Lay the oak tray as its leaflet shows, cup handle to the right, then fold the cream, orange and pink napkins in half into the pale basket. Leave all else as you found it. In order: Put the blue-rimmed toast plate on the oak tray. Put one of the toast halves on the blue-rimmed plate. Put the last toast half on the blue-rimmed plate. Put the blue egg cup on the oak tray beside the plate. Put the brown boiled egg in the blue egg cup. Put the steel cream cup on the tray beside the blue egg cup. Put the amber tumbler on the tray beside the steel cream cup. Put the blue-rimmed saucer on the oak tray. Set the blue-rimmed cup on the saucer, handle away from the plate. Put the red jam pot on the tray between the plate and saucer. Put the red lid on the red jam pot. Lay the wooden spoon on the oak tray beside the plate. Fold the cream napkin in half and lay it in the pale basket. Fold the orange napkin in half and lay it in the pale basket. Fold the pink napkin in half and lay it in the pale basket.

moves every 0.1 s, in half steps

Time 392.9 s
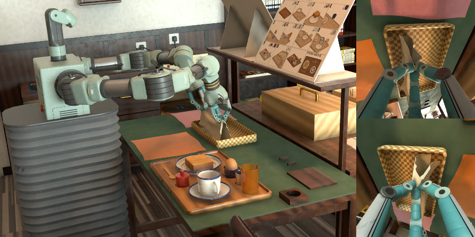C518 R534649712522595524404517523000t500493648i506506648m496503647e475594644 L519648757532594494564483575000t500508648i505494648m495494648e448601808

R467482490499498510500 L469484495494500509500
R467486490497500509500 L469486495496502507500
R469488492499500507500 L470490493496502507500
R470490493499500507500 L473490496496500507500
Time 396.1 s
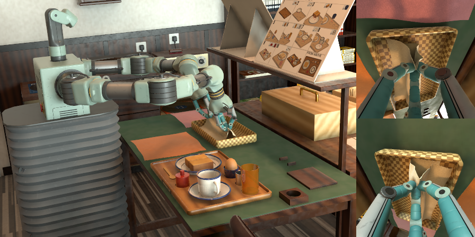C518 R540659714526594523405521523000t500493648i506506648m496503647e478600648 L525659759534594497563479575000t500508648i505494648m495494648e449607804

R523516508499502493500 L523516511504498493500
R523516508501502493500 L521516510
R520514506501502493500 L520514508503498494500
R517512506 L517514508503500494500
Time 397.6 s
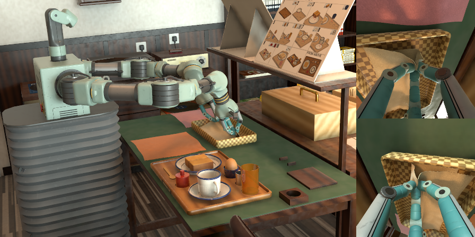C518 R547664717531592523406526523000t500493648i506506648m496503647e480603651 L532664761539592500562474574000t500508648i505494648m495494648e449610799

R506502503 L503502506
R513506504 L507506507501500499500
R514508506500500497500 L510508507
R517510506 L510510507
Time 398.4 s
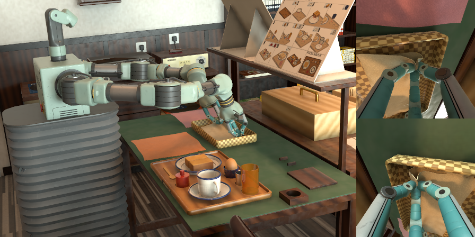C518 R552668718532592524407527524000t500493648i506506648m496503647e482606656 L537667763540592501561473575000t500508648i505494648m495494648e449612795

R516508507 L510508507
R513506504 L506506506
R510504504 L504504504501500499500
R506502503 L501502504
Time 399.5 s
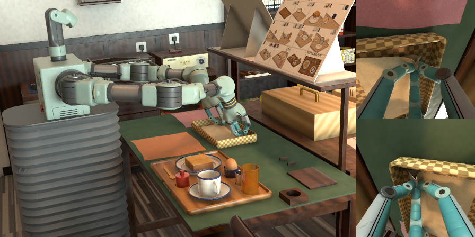C518 R555669719533591524407527524000t500493648i506506648m496503647e483607659 L539669763540591501561472574000t500508648i505494648m495494648e449613790

R499494504t500488499i509503498m488506500 L499492499t500511498i510497497m490497498
R499492507t500484499i514506499m483510500 L499492499t500516499i515494499m485494499
R499492507t500483500i516508500m481511501 L499492499t500516500i517492500m483492500
R499492510t500491500i510505501m489507501 L499492496t500509500i511494501m490495501
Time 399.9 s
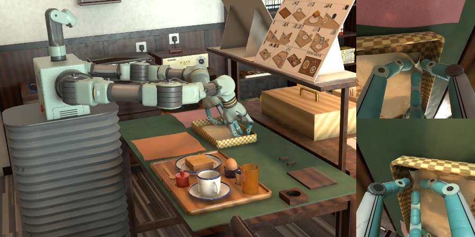C518 R555669720533591523407528524025t500478646i517510646m483510646e483607660 L540668763540592501561472575024t500522647i517490646m483490646e450612788

R499492507t500497500m496502500 L497492497t500502500i504498500
R499492507t500501500i501500500 L497492497
R499492507m501500500 L499492499
R499492507 L499492499
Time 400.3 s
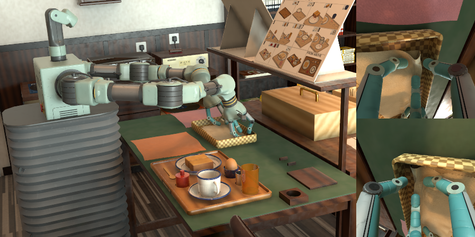C518 R556668721533591523407528524033t500476646i521512646m479512646e483606661 L541668763540591501561472574032t500524647i521488646m479488646e450611785

hold
hold
hold
hold
hold
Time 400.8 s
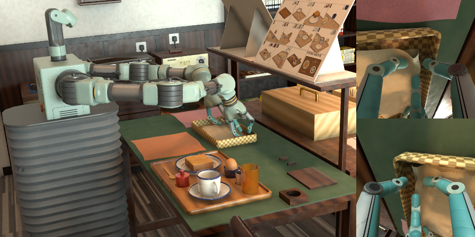C518 R556668722533591523407528524032t500476646i521512646m479512646e483606661 L541667762540591501561472574032t500524647i521488646m479488646e449611783

hold
R496496501
hold
R494496503
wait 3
R494488500 L489488500
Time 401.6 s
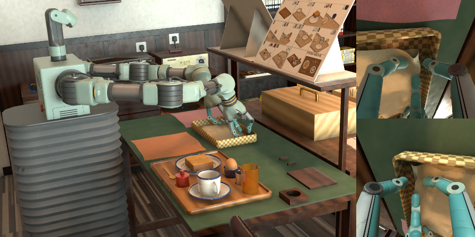C518 R556668722533591523407528524032t500476646i521512646m479512646e483606661 L541667762540591501561472574032t500524647i521488646m479488646e449611783

R492480500 L486480500
R487468499 L482468499
R483458497 L479460499
R476450493 L473452496
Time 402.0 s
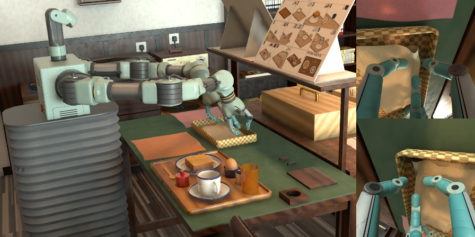C518 R554663721533591523407528524032t500476646i521512646m479512646e483604660 L540663762541591501561472574032t500524647i521488646m479488646e450609787

R467446490 L466446492
R455446486500500503500 L453446488499502501500
R440450481500500508500 L439450485496502504500
R423462475500498514500 L426462481492502511500
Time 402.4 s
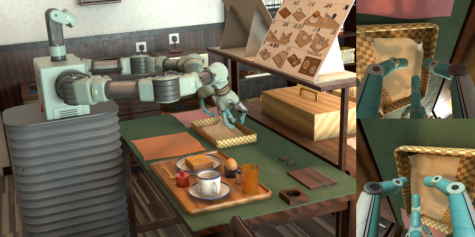C518 R547655719531592523406526524032t500476646i521512646m479512646e481600654 L533655759540592500561473574032t500524647i521488646m479488646e450605796

R414474471502498518500 L414474477487502516500
R405484468502498521500e474484449 L406484472487504518500e495508545
R404490467502498521500 L404488470487504518500e492510545
R401492467500498523500 L404492470487504518500e492512540
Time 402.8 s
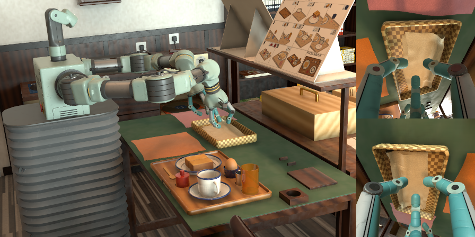C518 R532653713521595524404516524032t500476646i521512646m479512646e476597645 L518653754531595493565484575032t500524647i521488646m479488646e448605805

R401494467499498521500 L402494471487504518500
R402492468499498521500 L402494471487504518500
R404492467500498520500 L402494471487504518500
R402494465502498521500 L404494470487504518500
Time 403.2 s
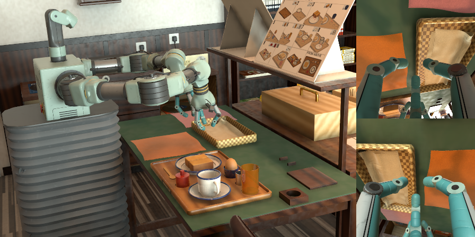C518 R517652708510596524403505523032t500476646i521512646m479512646e471596636 L503652749522597486567496574032t500524647i521488646m479488646e447606812

R404494467502498521500 L404494470487504518500
R402494468500498523500 L404494470487504518500
R405496468500496523500 L406496472486504520500e494530514
R411502471500496520500 L414504474487502516500e493540513
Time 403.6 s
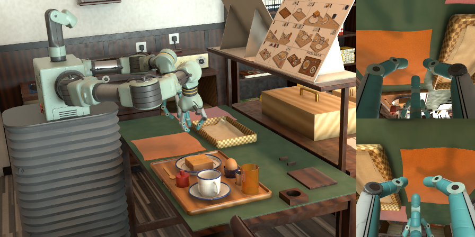C518 R501652702499597525403493521032t500476646i521512646m479512646e465597629 L488652744512597478568508573032t500524647i521488646m479488646e446609815

R418512472500498517500 L422514476490502513500
R428522476 L432522481
R438526481 L440526483
R452528486500500503500 L452528486
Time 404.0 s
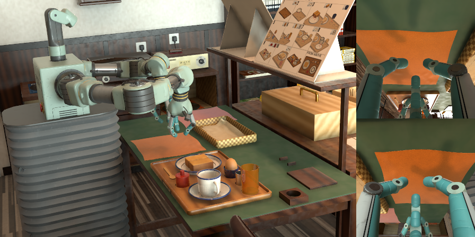C518 R490656698493597525403487521032t500476646i521512646m479512646e460598623 L477655740508597475568513572032t500524647i521488646m479488646e445615817

R462528490 L462528490
R472524495 L473524493
R479518496 L480518497
R486510497 L487510499
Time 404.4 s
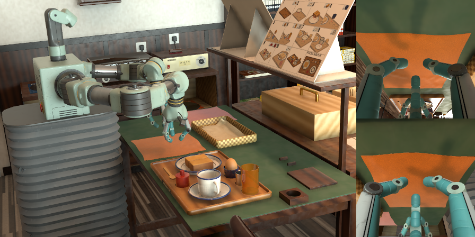C518 R486660697492597525403487521032t500476646i521512646m479512646e458601620 L473659739508597475568513572032t500524647i521488646m479488646e444619817

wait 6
L497496503
hold
hold
R499504501t500491500i508505500m492504500 L497504503t500509500i507495500m493496500
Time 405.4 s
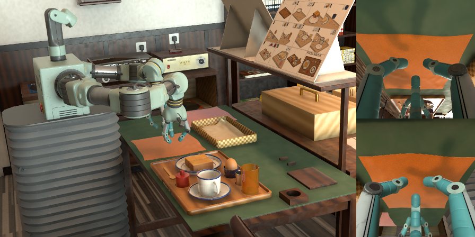C518 R485660696492597525403487521032t500476646i521512646m479512646e457601620 L473660739508597475568513572032t500524647i521488646m479488646e444619817

R499512501t500489500i509506500m490505500 L497512503t500511500i509494500m491495500
R499520501 L499522504m492495500
R499524501 L499526504
R500526500 L499526504
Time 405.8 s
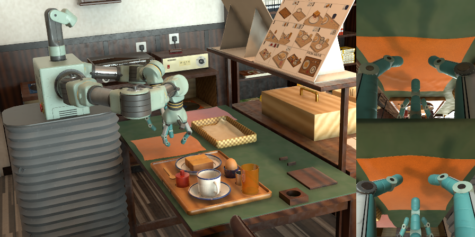C518 R485663697492597525403487521053t500465646i530517646m470517646e457602620 L473663739508597475568513572052t500534647i529483646m471483646e444621818

R500526500 L499526504
R500524500 L499524504
R499520501 L500522503
R499518501 L499518501
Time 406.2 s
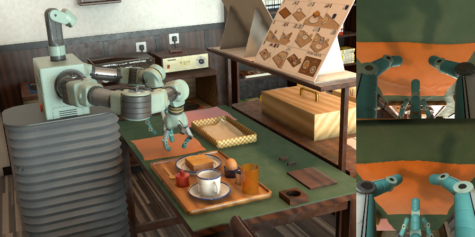C518 R486668696492597525403487521054t500465646i530518646m470517646e457603620 L473667740508597475568513572053t500535647i530482646m470483646e443624818

R499516501 L499516501
R497516500 L496516501
R497512500 L497514500
R496510501 L497512500
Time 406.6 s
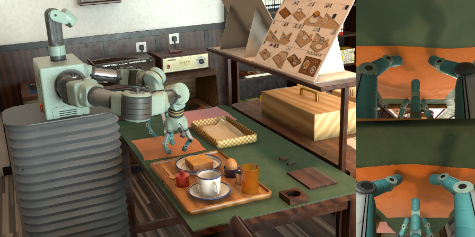C518 R486671696492597525403487521054t500465646i530518646m470517646e458605620 L473670740508597475568513572053t500535647i530482646m470483646e442626818

R497508503 L499508501
R499508501 L499506501
R499506501 L497506503
hold
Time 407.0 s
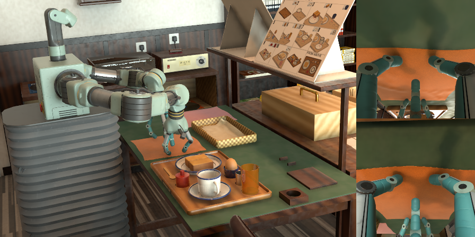C518 R486672696493597525403487521054t500466646i530518646m470517646e458605620 L473671740508597475569513572053t500534646i530482646m470483646e442627818

Rt500499501i500499501
L497504500i501501501
Ri501499501 Lt500501500
Rt500498501i501498501
Lt500501501
R496506501t500507500i494495500m507496500 L496504501t500492500i494504500m507504500
R493506499t500511500i491493500m510495500 L494506503t500489500i491506500m510506500
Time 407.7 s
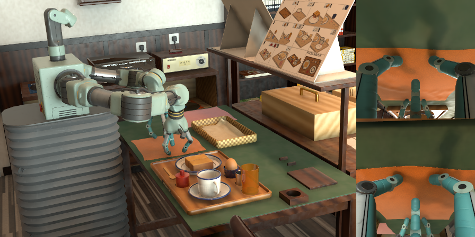C518 R486672696493597525403487521053t500466646i530518646m470517646e458605620 L473671740508597475569513572053t500535646i529482646m470483646e442627818

R491506497t500512500i490493500m510495500 L492506503t500488500i490506500m510506500
R489506494t500513500i490493500m510494500 L489506503t500488500i490507500m510506500
R486506494t500504499i496497499m504498499 L486504500t500496499i496503499m505503499
R484506493t500512495i487492494m513492494 L483506500t500487495i487508493m514508493
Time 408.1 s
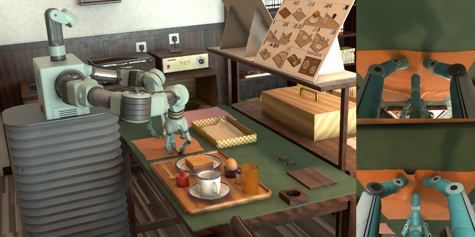C518 R486672696494597525403488521029t500477647i519511647m482511646e457605620 L472672740509597476569512572027t500523647i519489646m482490647e442627819

R484506493t500519491i479488488m521488488 L483504500t500481491i479512487m522513487
R487504493t500521491i478487487m522487487 L486502503t500481491i478513487m522513486
R491498494t500510496i488493494m512493494 L489498503t500491496i489506495m511506494
R491498494t500501501i498499501m500500502 L490498504t500501502i499500502m502500501
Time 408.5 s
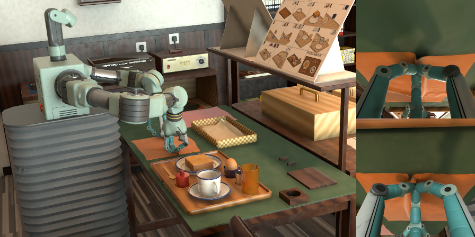C518 R484673695492597525403487521000t500490642i507504640m496502639e456605619 L470673740508597475569513572000t500508640i506498639m495499639e441628820

R491498494t500499502i501500502m497502503 L490500504t500504504i503497504m498497503
R491498494t500499502i501501502m497502503 L489500503
R493498496i502501502m497502503 Lt500502502i502498502m499498502
Rt500498502i503502502m497502503 L492500503m499499502
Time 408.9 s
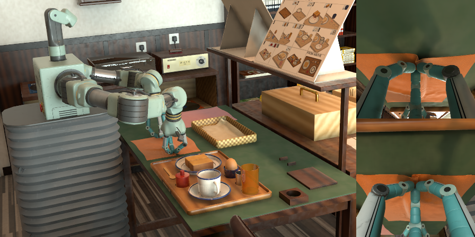C518 R483673694492597525403487521003t500489644i508505643m493504642e455605618 L469673740508597475569513572003t500511643i509495643m493496642e441628820

Li501499502
Li502499501m498500501
Rt500499501 Li501499501m499500501
Lt500502502i501499501m498500501
Rt500498501i501500501m498501501 Lt500503502i501499501m498499501
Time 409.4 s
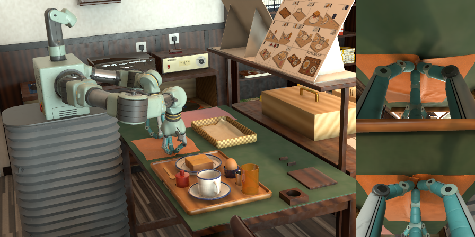C518 R483673693492597525403487521007t500489644i511506644m491505644e455605618 L469673741508597475569513572005t500511644i510494645m492495644e441628820

R499500501t500494502i504502502m495503502 L500500500t500506502i504497501m494497501
R500500503t500487502i510506502m488507502 L503500500t500513502i510494501m488494502
R501500504t500483502i514508502m485509502 L504500499t500518502i514492502m484492502
R503500506t500483502i514508502m487507501 L506500500t500517503i514492502m487493502
